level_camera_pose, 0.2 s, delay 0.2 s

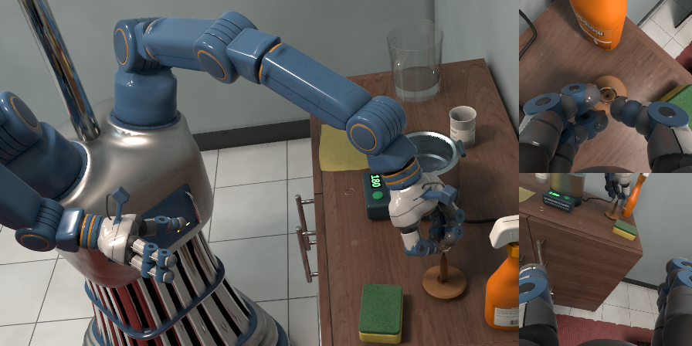R -303 812 795, 94 33 -7, 3 -27 -96, 115, tips 0 -72 116, 15 70 117, -15 70 117. L 137 839 754, 35 87 -35, -71 0 -70, 5, tips 0 16 109, 15 -14 112, -15 -8 109. Camera 940, -12 65 75, 98 18 0
R424703449594533493503473404115t500500500i500500500m500500500 L534710438535587465429500430005t500500500i500500500m500500500

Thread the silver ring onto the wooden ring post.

L534713439535587465429500430000t500497498i499506496
